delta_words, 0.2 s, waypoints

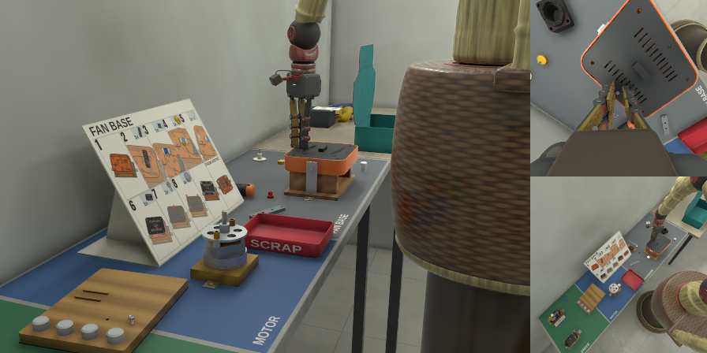R 98 294 1402, 0 100 0, 47 0 -88, 15. Base. Camera 414, 0 27 96, 100 0 0

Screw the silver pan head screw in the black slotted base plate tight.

R left 1 away 1 ccw 26
